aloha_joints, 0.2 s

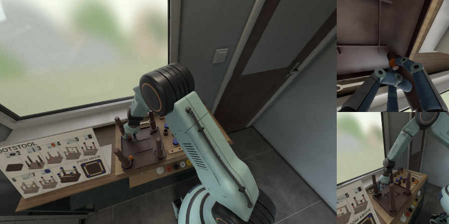R joints -27 42 100 35 21 -73, 486 317 72, 14 34 -93, 36 86 36, 23, tips 0 29 103, 14 7 149, -14 6 149. Torso joints 313. Base. Camera 43 186 743, 63 -19 -75, -29 -96 0
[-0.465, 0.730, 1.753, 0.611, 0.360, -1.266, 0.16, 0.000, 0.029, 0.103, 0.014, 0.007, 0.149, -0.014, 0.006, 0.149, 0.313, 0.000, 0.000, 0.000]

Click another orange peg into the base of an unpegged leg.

[-0.467, 0.729, 1.748, 0.588, 0.370, -1.242, 0.06, 0.000, 0.029, 0.102, 0.008, 0.006, 0.148, -0.008, 0.004, 0.147, 0.313, 0.000, 0.000, 0.000]
